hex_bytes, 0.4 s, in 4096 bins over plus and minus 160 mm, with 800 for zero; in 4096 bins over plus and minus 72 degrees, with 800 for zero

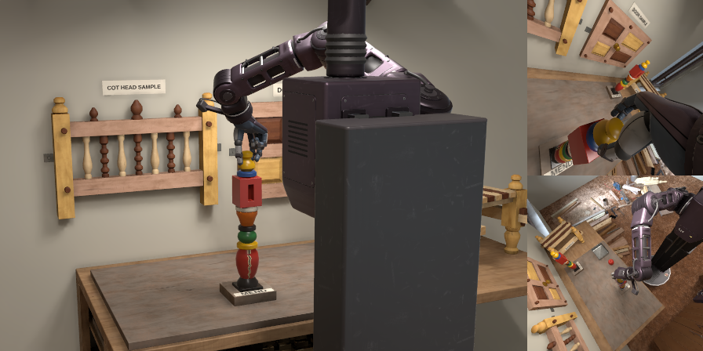R -40 266 1626, 0 100 0, 53 0 85, 48, tips 13 10 105, 20 70 105, 5 70 105, -8 34 56, -18 33 50. Base. Camera 631, 0 19 98, 100 0 0

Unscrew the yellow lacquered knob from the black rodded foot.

7F87F8863800800800683800800800800800800800800800800800800800800800800800800
